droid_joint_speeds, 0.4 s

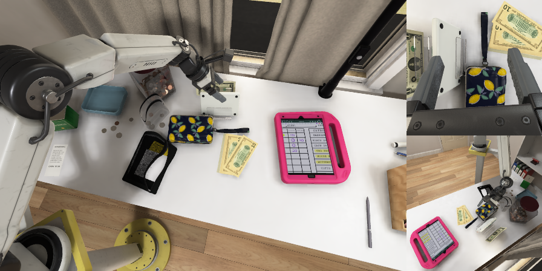R joints -27 55 75 -51 46 -93, 697 178 218, 47 -39 -79, -46 -88 16, 68. Camera 471 -151 783, 16 37 -92, 85 -53 -6

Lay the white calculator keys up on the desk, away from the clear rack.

[-0.14, 0.70, -0.96, 0.07, 0.43, 0.13, 0.00]
